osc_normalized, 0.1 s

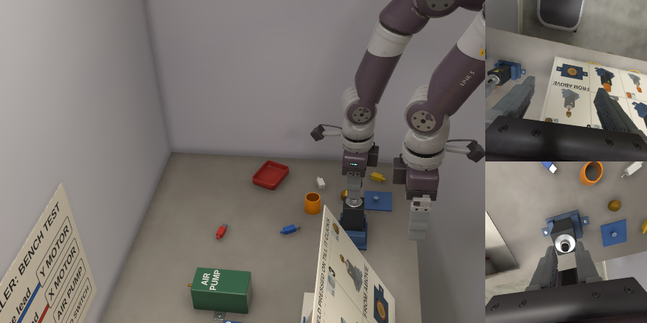R 440 -132 151, 0 -1 -100, -11 -99 1, 30. L 336 100 298, 0 0 -100, 0 100 0, 94. Base. Camera 459 957 1088, 16 -77 -62, -99 -15 -7

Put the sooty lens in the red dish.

[0.002, -0.002, -0.023, 0.002, 0.000, 0.003, 0.37, 0.002, -0.001, 0.000, 0.000, 0.000, 0.000, -1.00, 0.000, 0.000, 0.000]
